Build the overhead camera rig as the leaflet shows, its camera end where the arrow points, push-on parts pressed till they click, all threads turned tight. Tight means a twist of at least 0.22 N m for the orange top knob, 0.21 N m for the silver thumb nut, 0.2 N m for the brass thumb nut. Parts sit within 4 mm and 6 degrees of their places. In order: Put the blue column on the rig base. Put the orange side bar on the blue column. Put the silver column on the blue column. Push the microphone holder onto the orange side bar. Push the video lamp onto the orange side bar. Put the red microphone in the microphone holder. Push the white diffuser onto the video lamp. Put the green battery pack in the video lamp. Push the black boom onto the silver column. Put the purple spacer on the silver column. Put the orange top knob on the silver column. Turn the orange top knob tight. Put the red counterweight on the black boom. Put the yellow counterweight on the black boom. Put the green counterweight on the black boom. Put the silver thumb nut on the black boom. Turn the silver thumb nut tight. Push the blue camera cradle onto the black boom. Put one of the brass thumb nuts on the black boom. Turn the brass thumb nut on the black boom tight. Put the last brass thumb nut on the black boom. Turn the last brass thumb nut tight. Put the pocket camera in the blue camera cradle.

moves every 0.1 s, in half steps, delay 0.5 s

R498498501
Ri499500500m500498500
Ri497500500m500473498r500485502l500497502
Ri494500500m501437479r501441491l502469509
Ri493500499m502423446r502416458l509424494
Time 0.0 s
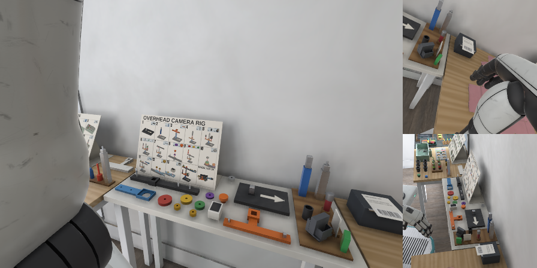C519 R592561286500600501564500577136t521485675i530648677m506649678r482650673l460647646e481458277

Rm503444439r503429424l511414454
Rm502477456r501467434l506445433
Rm501495483r501494465l502484452
Rm500498491l500502479
Ri499501500m500500494r501501497l501501493
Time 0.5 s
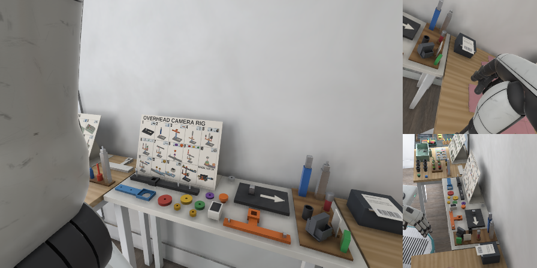C519 R592561286499600501564500577127t521485675i527648677m506617674r482627674l461638650e481458277

R495496509t500506501i499496500l501501495
R490490526501502502500t500511501i500490500
R482484545502506503500t500513501i500488500
R476480560502508503500t500513500i500489500
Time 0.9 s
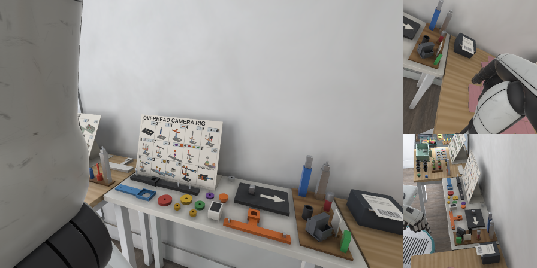C519 R592561286500600501564500577097t521484675i522643678m509562611r485556596l469554591e481458277

R470476575504508502500t500512500i500488500
R465470588505508503500t500513500i500488500
R463468595507510505500t500513500i500489500
R464470597508512507500t500512500i500488500
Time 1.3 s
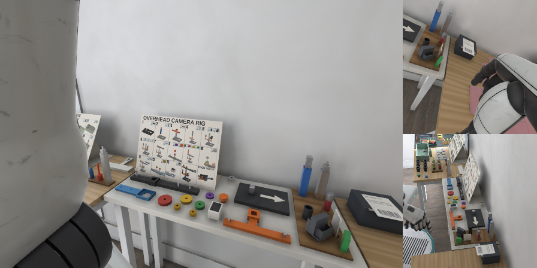C519 R591560290499600501565500576085t522493676i521635678m509562606r486557594l470555585e480457278

R463474598508512507500t500511500i500488500
R461480596509512505500t500510500i500488500
R461486596512514506500t500510500i500488500
R463492598513518507500t500509500i500494500
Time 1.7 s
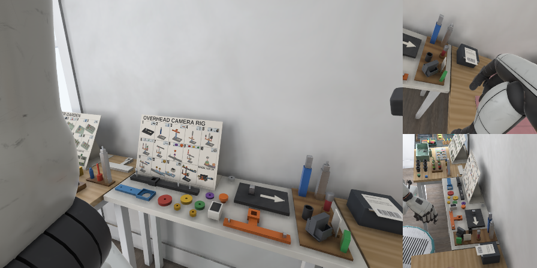C519 R584555307496600504570500572061t522509677i521620678m509562606r486557594l470555585e471456281

R464496597513518507500t500510500i500495500
R461498596513516507500t500503500i500493499m500500499r500500499l500500499
R461500596512516506500t501515497i502481496m500500496r500500496l500501497
R461500599511514504500t500502500i499500500m500500501r500500501l501500500
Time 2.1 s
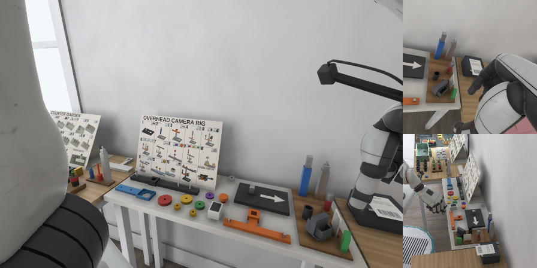C519 R577550326492599509575500566042t522521677i521607678m509562606r486557594l470555585e463455283

R461498599508512504500t500509499i500496499m500500499r500500499l501500499
R461498596508508504500t499495502i498510502m500500502r500500502l501500502
R461498599507506502500m500500501r500500501l500500501
R462498601506504501500
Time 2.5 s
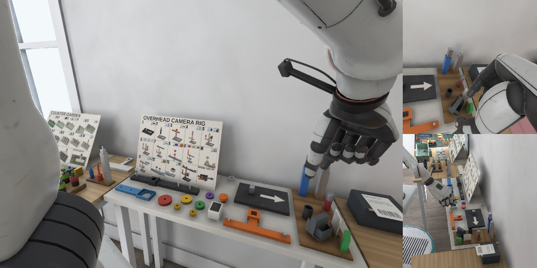C519 R569549348488598518583500555028t522532677i522599678m509562605r486557593l470555585e458454283

R463504598506504501500t500498500
R463514598506504501500i500501500
R465532591506504501500
R467550584507504502500
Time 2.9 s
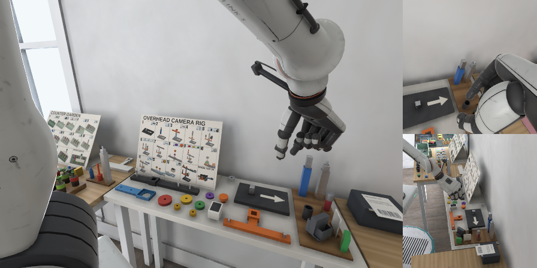C519 R559549372486596525588500547020t521537676i522595678m509562604r486557593l470556584e459454283

R470566575507506502500
R475578565507506502500
R480574552506506501500
R484558538506506501500
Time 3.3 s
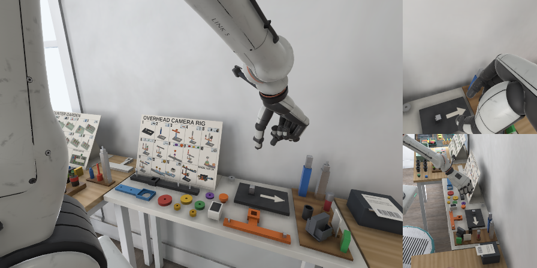C519 R551551394487595527590500544025t521534677i521599678m509562606r486557594l470555585e463455288

R488544527
R490544523503504500500
R490544526503504500500
R489542529504504502500
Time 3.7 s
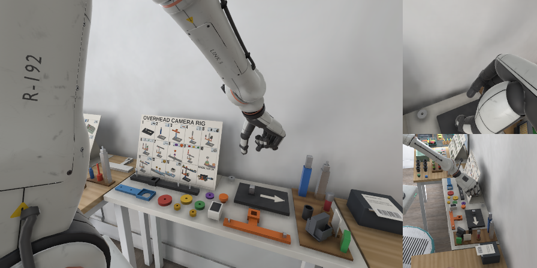C519 R546564409486594530591500541025t521534677i522599678m509562606r486557594l470555585e470457299

R489540529
R490538526503504500500
R488538527504504499500
R489538529506504501500
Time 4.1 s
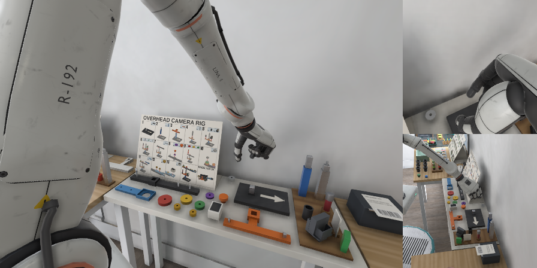C519 R543577417487594533593500538025t521534677i522599678m509562606r486557594l470555585e474460307

R489538529504504502500
R491538527503504500500
R489540529503504500500
R488544530503504500500
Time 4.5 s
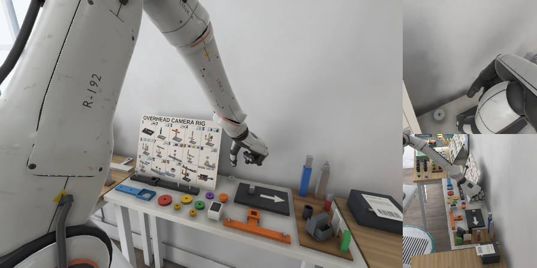C519 R540586424487593535593500536025t521534677i522599678m509562606r486557594l470555585e477463315

R490540523503504500500
R494528512
R497514502
R500504500
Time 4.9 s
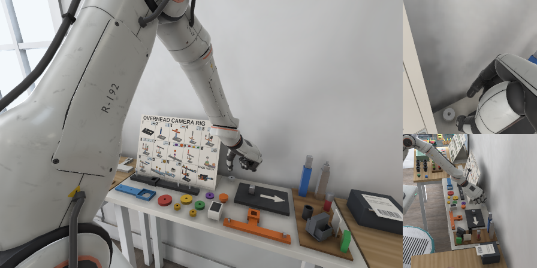C519 R538594430487592537594500534025t521534677i522599678m509562606r486557594l470555585e480468323

hold
hold
hold
hold
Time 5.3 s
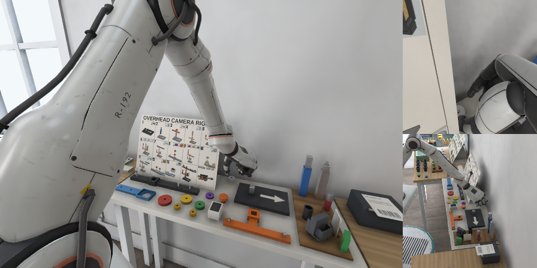C519 R536604435487592538595500532025t521534677i522599678m509562606r486557594l470555585e482473330

hold
R501496494
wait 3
R497504502
R493512508
R491526512
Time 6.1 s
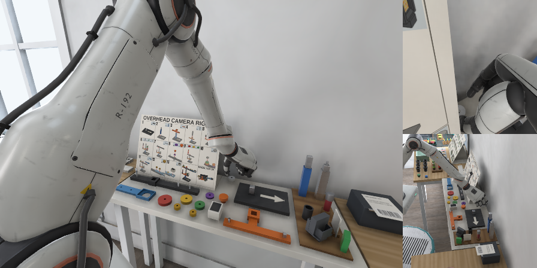C519 R536604435488592538595500532025t521534677i522599678m509562606r486557594l470555585e482473331

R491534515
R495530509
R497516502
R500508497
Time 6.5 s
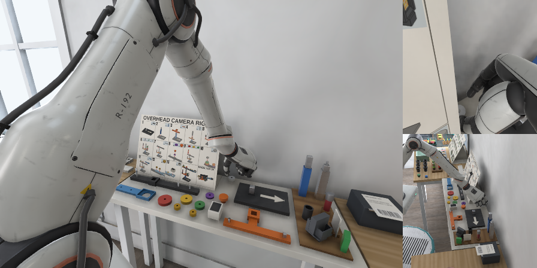C519 R536605436487592538595500532025t521534677i522599678m509562606r486557594l470555585e482473331

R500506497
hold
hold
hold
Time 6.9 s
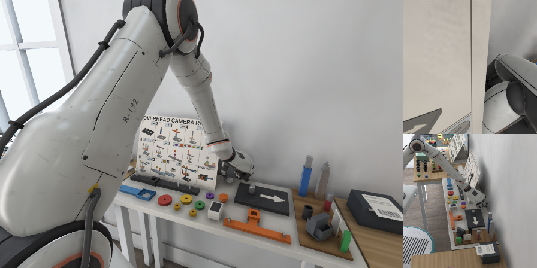C519 R534611438487592538595500532026t523533677i522599678m509562606r486557594l470555585e483477336

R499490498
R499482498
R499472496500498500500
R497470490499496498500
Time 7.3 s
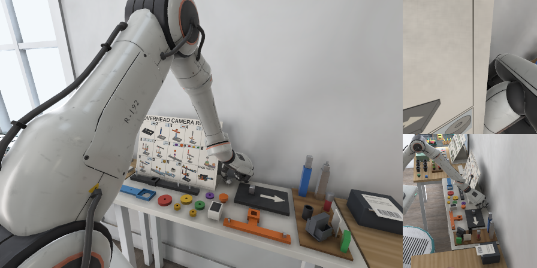C519 R534612438488592538595500532026t522533677i522599678m509562606r486557594l470555585e483478336

R491476476493488498500
R486482466489480496500
R489490470491482495500
R494496482495490497500
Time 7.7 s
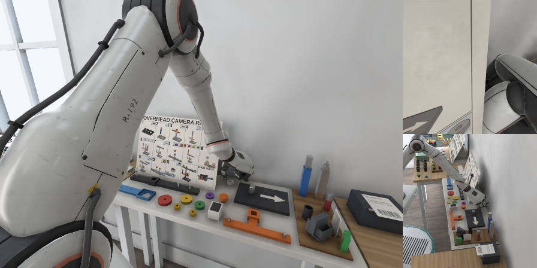C519 R534610438488591538595500532026t521533677i522599678m509562606r486557594l470555585e483477336

R498500491497496500500
hold
hold
hold
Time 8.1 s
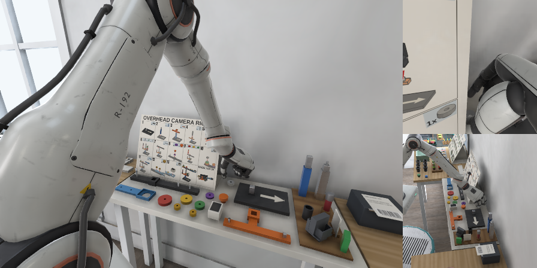C519 R532606433487594532591499541026t521533677i522599678m509562606r486557594l470555585e481473331

R500510490
R502520483
R502524486
R501520494500500500500
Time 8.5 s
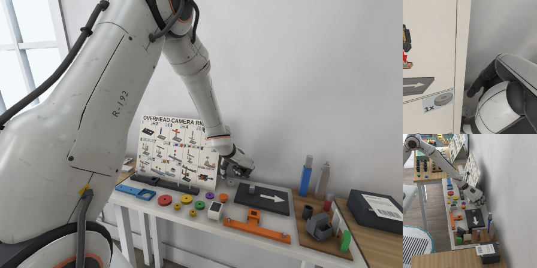C519 R532606431486594530590499544026t521533677i522599678m509562606r486557594l470555585e481472329

R499516496
R500510497
R500504497
hold
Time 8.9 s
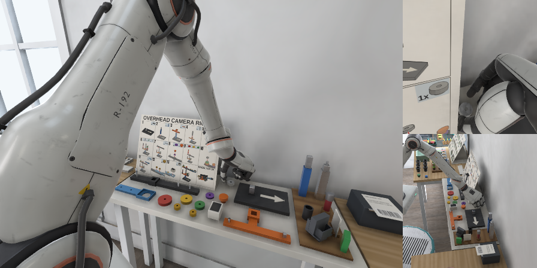C519 R532609429486594530590499544026t521533677i522599678m509562606r486557594l470555585e481472330

hold
Rt500504500i500497500
Rt500506500i500495500
Ri500495500
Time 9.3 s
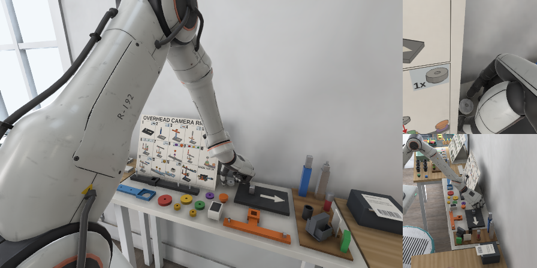C519 R532612429486595530590499544026t521533677i522599678m509562606r486557594l470555585e483474331

Rt500505500i500494500
Rt500505500i500494500
Ri500494500
Rt500504500i500494500
Rt500503499i500495499
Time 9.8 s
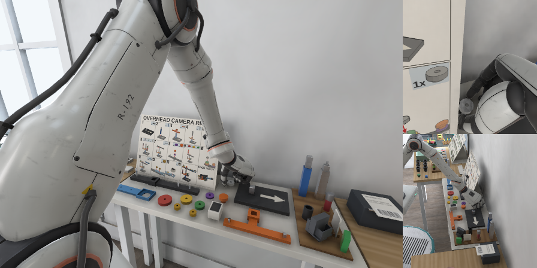C519 R532612429486595530590499544021t521537677i522597678m509562606r486557594l470555585e483474332

Rt500509497i501491497m500500496r500500497l501501497
Rt501514496i502486495m500499495r500500496l501501496
Rt501516496i502486496r500500496
R500488497t501516496i502486496m500500495r500500496l501501496
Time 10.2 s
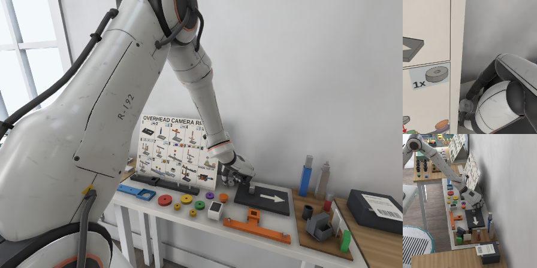C519 R532612429486595530590499544013t522542677i522591679m509562606r486557594l470555585e483474332

R500478497m500500495r500500496
R504464489500504500500i502485496r500501496l501501497
R510454477500510500500m500500496r500501496l500501497
R520442461500518500500m500500496r500501496l500501497
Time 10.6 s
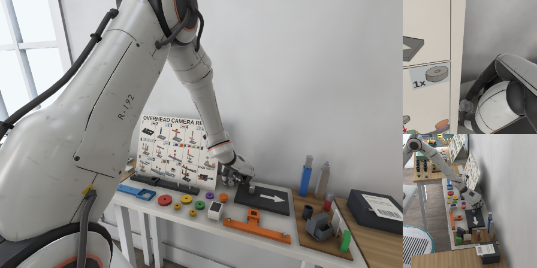C519 R532612429486595530590499544011t522543676i522589678m509562602r486557590l470556582e483474332

R530438444500526500500
R532444431498530501500m500500496r499501497l500501497
R536456423498534501500
R538472422498536501500m500501497r499502498l500501497
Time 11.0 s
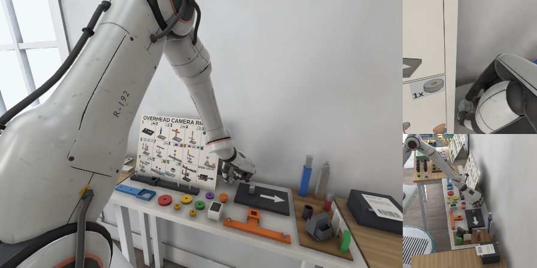C519 R532607428487594530591499542011t522543677i522589678m509561597r486558586l470557578e481472329

R538482422498536501500
R538490425497536500500m500502498r500502498
R539496424497536500500
R539502424497536500500
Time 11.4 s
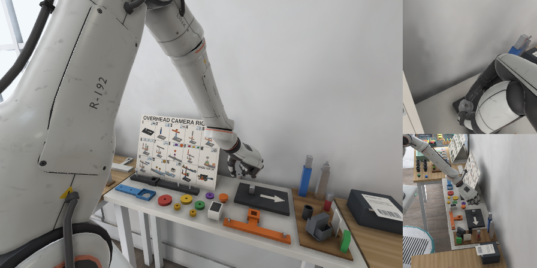C519 R539594416493594533597499523011t522543677i522589678m509562592r486558582l469559574e477465318

R540506425499538498500
R539516424500538500500
R538526425500536500500
R540540425497536500500
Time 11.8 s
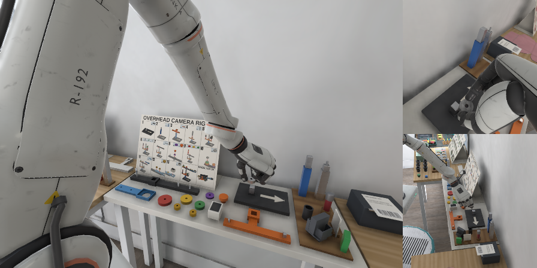C519 R546591402501594533600500499012t522543677i522589678m509563590r486560580l469559572e474461311

R538552429497536500500
R533556438499532498500
R523548454499524498500
R513538472499514498500
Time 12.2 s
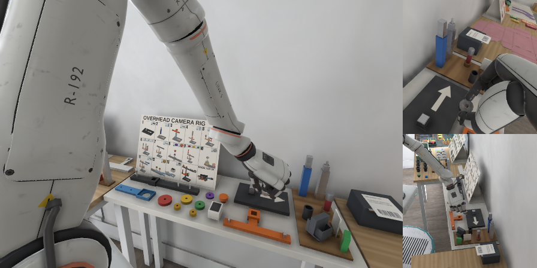C519 R556593384510594532595500470012t522543677i522589678m509564589r486561579l469560572e475460309

R505528486
R501516494499502498500
hold
hold
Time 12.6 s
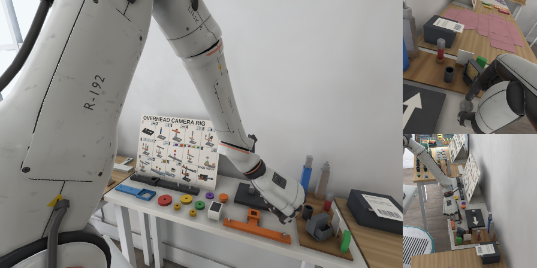C519 R564604370517594528585500448012t522543677i522589678m509564589r486561579l469560572e481464313

hold
hold
hold
R500500500
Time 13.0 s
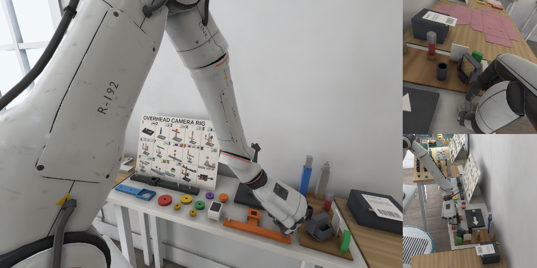C519 R565609367519594527583500444012t522543677i522589678m509564589r486561579l469560572e485467317

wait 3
R499498498501500502500
R502502499504500505500
R503506498507500505500
R502506496505500503500
R500504497
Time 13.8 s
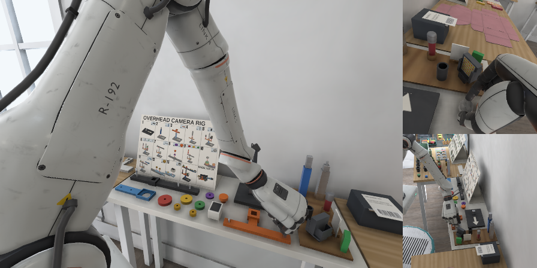C519 R565610368519594527583499444012t522543677i522589678m509564589r486561579l469560572e485467317

R499504498
R499504498
R499504498
R500502500
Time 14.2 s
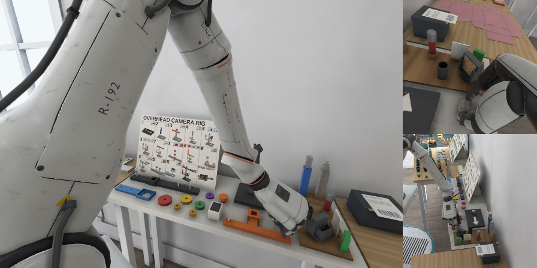C519 R566611368516594530583503444012t522543677i522589678m509564589r486561579l469560572e486467317

R500502500
R499504498
R499498498
Rt500515496
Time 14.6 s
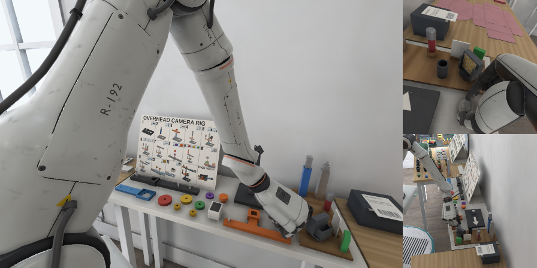C519 R566612368516594530583504444012t522543677i522589678m509564589r486561579l469560572e487467317

hold
hold
hold
hold
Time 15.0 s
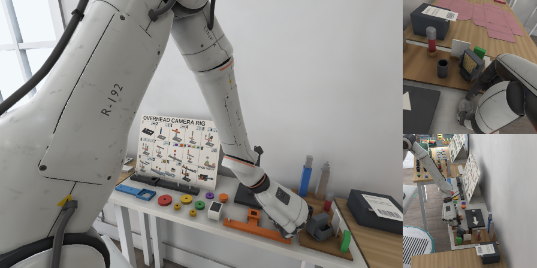C519 R566613368516594530583504444012t522543677i522589678m509564589r486561579l469560572e487468318

Rt500512497i502489497
Rt500504499i501496499
Rt500499500i500501500
Rt500499500
Rt500498500i499502500
Rt500498500i499502500
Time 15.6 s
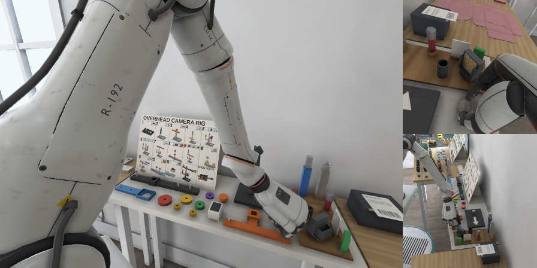C519 R566612368516594530583504444012t522543677i522589678m509564589r486561579l469560572e487467317

Rt500495500i500506500m500499502r500499502l500499502
Rt500494500i500507500m500500503r500496504
Rt500496500m500498510r500497509l500499506
Rm499499508r500499506l501497509
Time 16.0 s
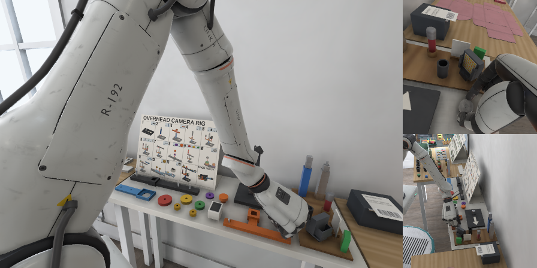C519 R566612368516594530583504444014t522541677i522590678m509564589r486561579l469560572e487467317

Rr500500504
Rm500500503r500500503l500500504
Rm500500503l501500503
R499492498m500500503r500500503
